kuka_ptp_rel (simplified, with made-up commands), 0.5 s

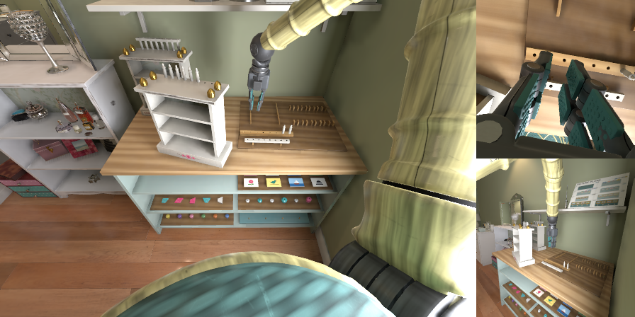R joints 145 31 8 97 -39 -49 48, 773 -414 170, 8 1 -100, -55 -83 -5, 20. Torso joints 516. Base. Camera 123 -34 614, 63 -28 -73, -42 -91 0

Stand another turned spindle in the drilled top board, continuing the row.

PTP_REL {A1 0.71, A2 7.75, A3 -5.49, A4 0.18, A5 -4.47, A6 -1.30, A7 -10.40}
